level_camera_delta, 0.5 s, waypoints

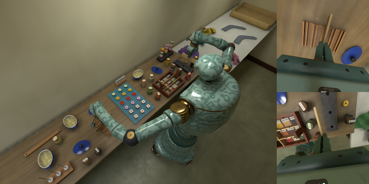R 493 885 1043, 0 100 0, 73 0 68, 4. L -240 1008 437, -1 100 -1, -83 0 56, 4. Base. Camera 1958, 2 82 58, 100 -2 0

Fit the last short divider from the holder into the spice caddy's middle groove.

R500500500500500500496 L551424541500519500496
